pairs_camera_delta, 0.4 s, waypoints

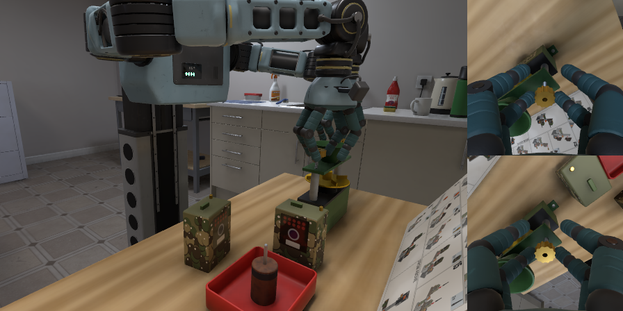R 168 -7 513, -2 97 25, -98 3 -20, 33, tips 19 -25 131, 19 25 131, -19 18 130, -19 -19 130. L 246 -43 655, -2 97 25, 97 -4 24, 34, tips 19 25 131, 19 -24 131, -19 -19 131, -19 18 131. Base. Camera 298, 2 -97 -25

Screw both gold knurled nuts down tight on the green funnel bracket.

R: position x=-2 y=+7 z=+3 rotation rx=+0.0 ry=+0.1 rz=-0.1 thumb thumb_x=+0 thumb_y=+0 thumb_z=+0 index index_x=+0 index_y=+0 index_z=+0 middle middle_x=+0 middle_y=-8 middle_z=-3 ring ring_x=+0 ring_y=+8 ring_z=-3 | L: position x=+0 y=+8 z=+2 rotation rx=+0.0 ry=+0.0 rz=+0.1 grip=+1 thumb thumb_x=+0 thumb_y=+0 thumb_z=+0 index index_x=+0 index_y=+0 index_z=+0 middle middle_x=+0 middle_y=+8 middle_z=-3 ring ring_x=+0 ring_y=-8 ring_z=-3 | base forward=+0 left=+0 turn_left=+0.0
